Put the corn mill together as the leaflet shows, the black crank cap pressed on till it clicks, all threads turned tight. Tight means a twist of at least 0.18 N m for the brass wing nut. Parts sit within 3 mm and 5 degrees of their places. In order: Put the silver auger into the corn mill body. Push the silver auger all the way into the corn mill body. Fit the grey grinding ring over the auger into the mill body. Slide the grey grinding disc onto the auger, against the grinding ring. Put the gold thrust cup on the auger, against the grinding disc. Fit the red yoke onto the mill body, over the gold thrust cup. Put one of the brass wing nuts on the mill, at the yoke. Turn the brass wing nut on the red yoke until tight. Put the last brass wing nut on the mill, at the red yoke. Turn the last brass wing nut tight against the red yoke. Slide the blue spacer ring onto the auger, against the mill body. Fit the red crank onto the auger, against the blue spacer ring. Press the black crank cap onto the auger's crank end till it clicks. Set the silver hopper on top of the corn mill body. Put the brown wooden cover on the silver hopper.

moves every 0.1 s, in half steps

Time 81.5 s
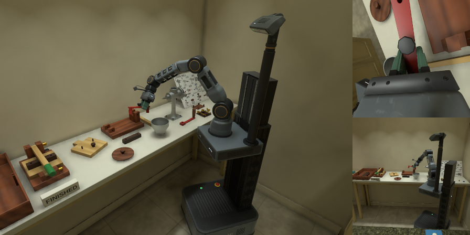C527 R448644570463579450446525580026e535567562

R562438555470522500500
R564438555470522500500
R566440557470522500500
R568444559470522500500
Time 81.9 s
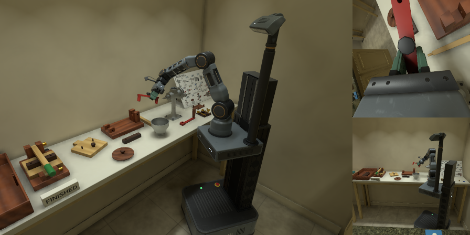C527 R462630582454566441460544580026e547562565

R570450561470522500500
R571454564470522500500
R573460566470522500500
R573464568470522500500
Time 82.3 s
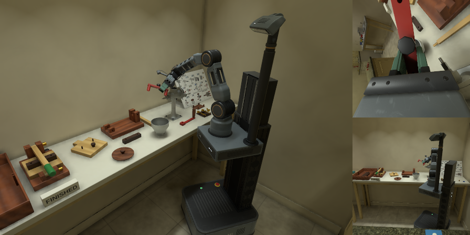C527 R478620596443552436473561574026e556560568

R575470570470522500500
R575478572470522500500
R575486574470522500500
R577494574470522500500
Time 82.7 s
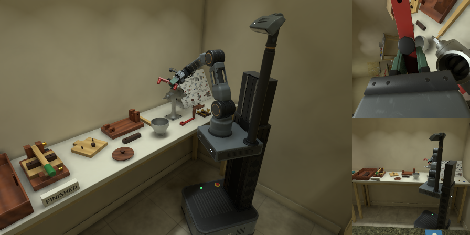C527 R495615612432537437485577562026e562561574

R577502574470522500500
R575510574470522502500
R570518576470522502500
R569526573470522500500
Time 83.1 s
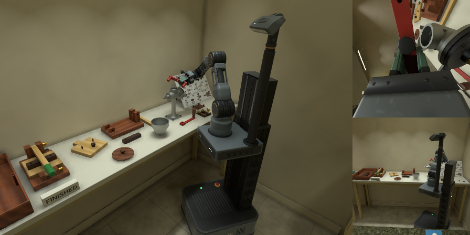C527 R512616628421523443493589545026e567565584

R565532569468522500500
R561538565468520502500
R553544562470520502500
R548546556470522500500
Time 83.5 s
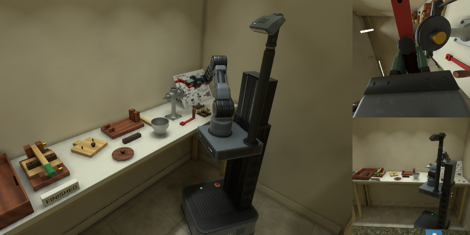C527 R526624643413510452498597523026e573574596

R539546547470522500500
R533546541472520500500
R524548532482512501500
R516546521492506501500
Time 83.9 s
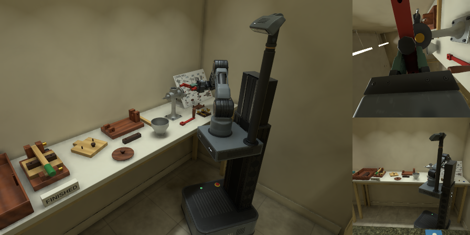C527 R533635652407501463500600503026e578582604

R503534508494504502500
R494520498496502500500
hold
R498502498500500500500
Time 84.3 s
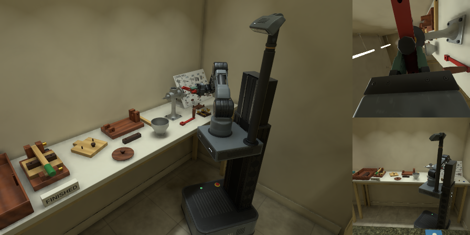C527 R533640653406500465500600500026e578585606

hold
hold
hold
R494498494
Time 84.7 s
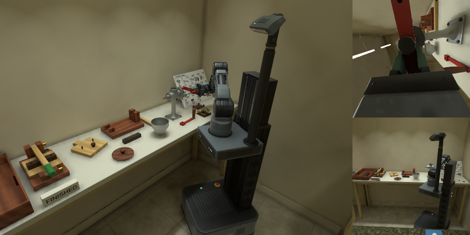C527 R533640652406500465500600500026e578585606

R489498487502498502500
R489498485
R491498489
R491498489
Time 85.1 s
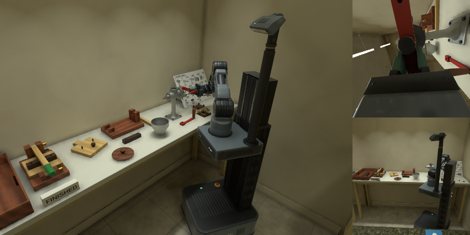C527 R531640650407500464499600501026e577584605

R487498487
R483498485
R479500480500500500500
R480500476
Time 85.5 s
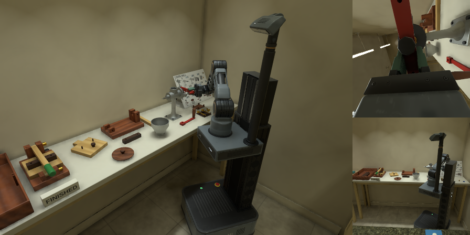C527 R527640646406500465500600501026e575582604

R476500474
R476498476
R480498478
R481500481
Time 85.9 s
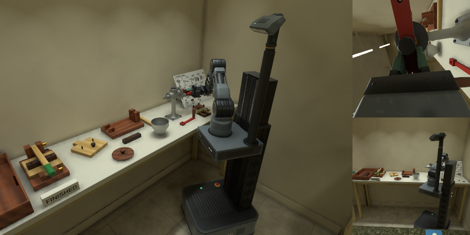C527 R522640641407500464500600501026e572579601

R485498483
R489498489
R493500491
R496500496
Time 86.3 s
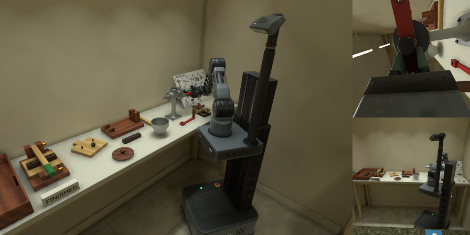C527 R520640639407500464500600501026e571578600

hold
hold
hold
R498500498500500500510
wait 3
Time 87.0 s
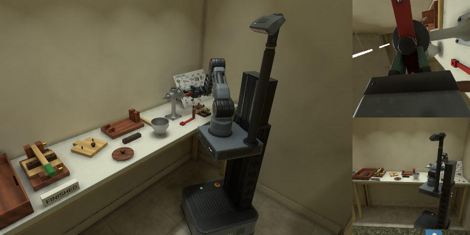C527 R520640638407500464500600500033e571578600

hold
hold
R507500509
R522500524
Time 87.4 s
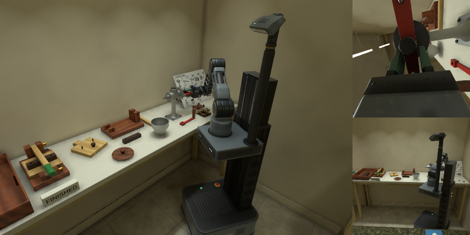C527 R521640640407500464500600501036e571578600

R535502537504500496500
R543504541513500487500
R545508538521498482500
R546512534526496478500
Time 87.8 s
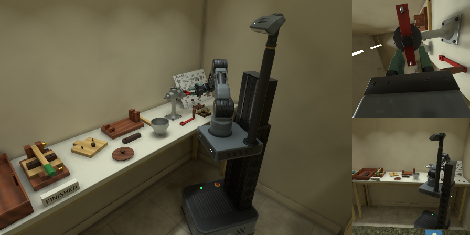C527 R530642648408514463510599513036e576580602

R546518530526496476500
R546520526526498474500
R548522522528498474500
R547524518528496476500
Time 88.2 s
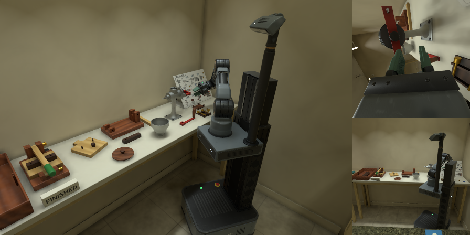C527 R541646654414539467528590533036e579579601

R547526514526496476500
R547528512526496474500
R545530509528496474500
R546530507528498476500
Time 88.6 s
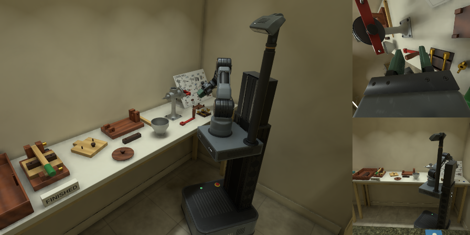C527 R552653656424560475543575551036e582577599

R544530505526498476500
R542532503526496474500
R540534501528496474500
R538534501528496476500
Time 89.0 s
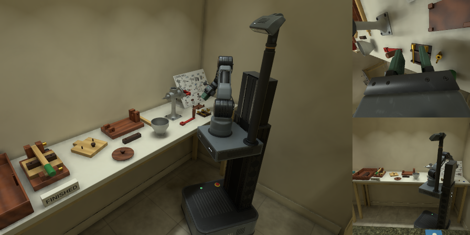C527 R561660657438578488554553566036e583573595

R534532501526496476500
R530532500526498474500
R526530500528498474500
R524530500526496474500
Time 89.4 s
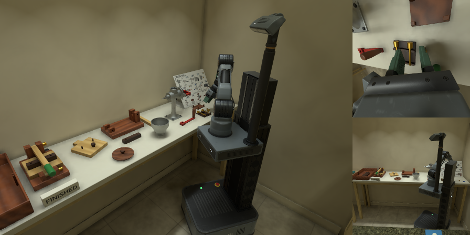C527 R568667657454589504560527575036e582570591

R520530502526496476500
R514526501526498476500
R510520501522498480500
R506514502515498487500
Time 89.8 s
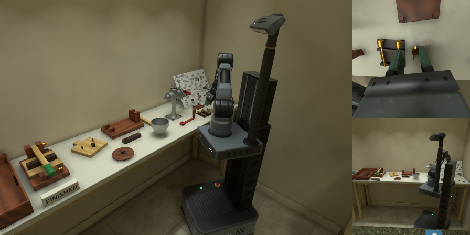C527 R571673657469593519561504579036e580567588

R502508502509500493500
hold
hold
hold
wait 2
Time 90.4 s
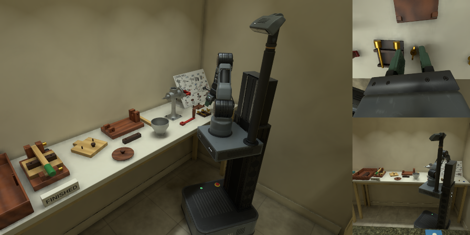C527 R571673657471593522561501579036e580567588

R500518500500500500492
R502536502500502500500
R502542502
R500540500
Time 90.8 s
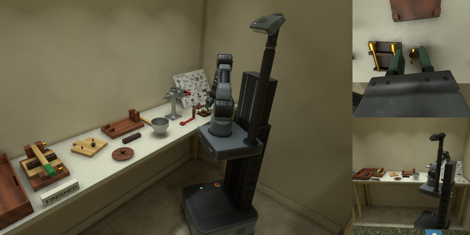C527 R571680658471593522562501579036e580570591

R500532500
R500522500
R500510500
R500502500
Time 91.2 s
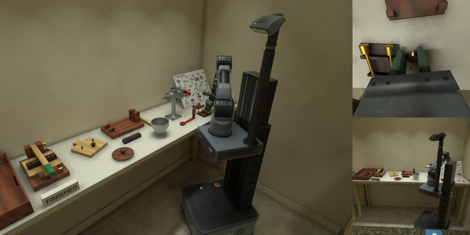C527 R571685658471593522562501579028e581572595

hold
hold
hold
hold
R500500500500500500472
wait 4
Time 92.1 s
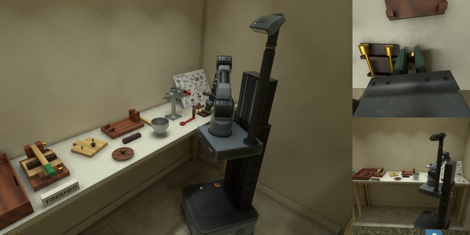C527 R571685658471593522562501579017e581572595

hold
R498490500498500500500
R498472498496502504500
R496456498489502509500
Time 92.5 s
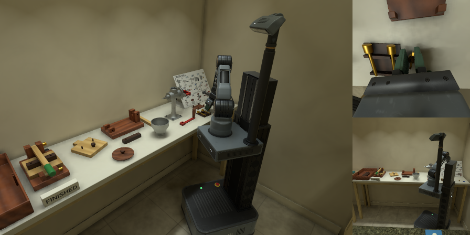C527 R571682658471593521562502578017e580571593

R492448497479504514500
R488448495471506518500
R484450493470506520500
R481452493470506520500
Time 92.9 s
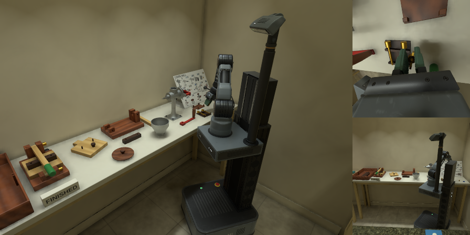C527 R568671656459591504563525573017e581570591

R477454492470506520500
R472456494470506520500
R468458494470506520500
R467460491470506520500
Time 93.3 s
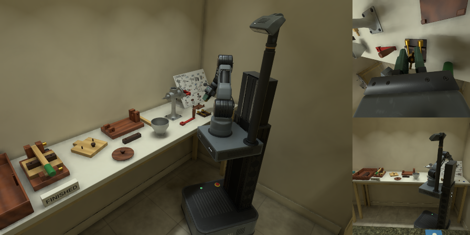C527 R562661655446583486561550561017e582571593

R467464491470506520500
R465466491470506520500
R463468491470506520500
R461470489470508520500
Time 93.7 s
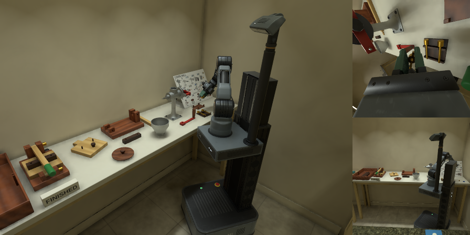C527 R554653653433569472554571545017e581574596

R463470489470508520500
R463474489470506520500
R463476489470506520500
R465478487470506520500
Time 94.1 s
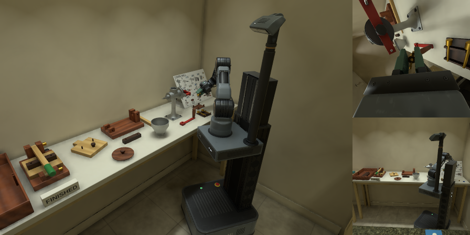C527 R546647651422550462544586524017e580576599

R467480485470506520500
R467484487470508520500
R469486488470508520500
R473486486472506520500
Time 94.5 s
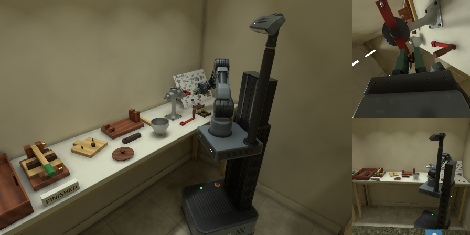C527 R538643648414528457531595501017e578579601

R477488486473506518500
R483492487477506514500
R489496491485504511500
R494498494491502507500
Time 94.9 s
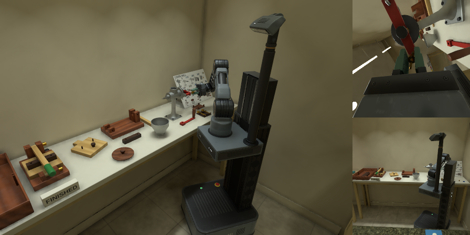C527 R534641645410511457519597484017e578580603

hold
R500500500
hold
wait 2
R496500494500498500500
